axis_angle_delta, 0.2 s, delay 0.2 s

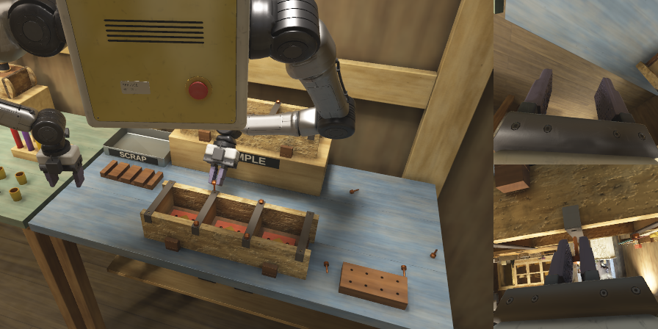R 194 -67 143, -68 21 -70, -30 -96 0, 13. L 130 345 190, 0 0 -100, 0 -100 0, 61. Base. Camera -714 -141 888, 80 -2 -60, 0 -100 2

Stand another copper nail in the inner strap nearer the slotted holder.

right position: 0.2 -0.2 -0.5; rotation: -0.01 -0.83 -0.56 1.0; gripper: 0.0
left position: 0.0 0.0 0.0
